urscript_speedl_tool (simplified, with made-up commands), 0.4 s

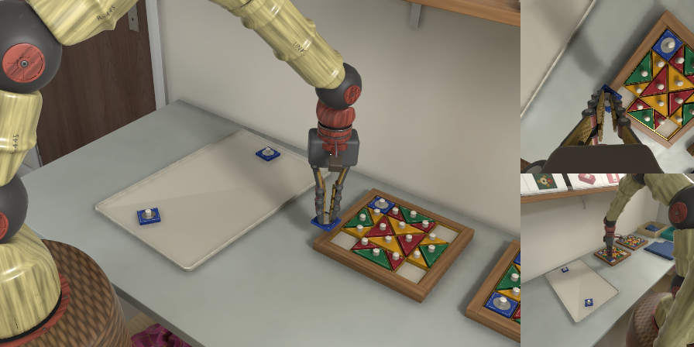R 139 746 979, 0 100 0, 100 0 -1, 10. Base. Camera 832, 0 56 83, 100 -1 0

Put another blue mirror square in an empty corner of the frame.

speedl(in_tool([-0.032, 0.071, 0.019, 0.01, 0.00, -0.01]), a=5)
rq_move(239)
set_base([0.000, 0.000, 0.000])
